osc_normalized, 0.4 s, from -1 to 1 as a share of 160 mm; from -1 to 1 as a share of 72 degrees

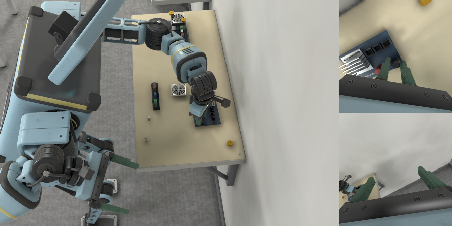R 289 -451 342, 85 -15 -51, -25 -96 -13, 110. L 535 -50 34, 0 0 -100, -60 -80 0, 26. Base. Camera 386 -881 1272, 2 57 -82, 100 -8 -3

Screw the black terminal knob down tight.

[0.000, 0.000, 0.000, 0.000, 0.000, 0.000, -1.00, -0.003, 0.002, 0.002, -0.002, -0.002, 0.666, 0.53, 0.000, 0.000, 0.000]
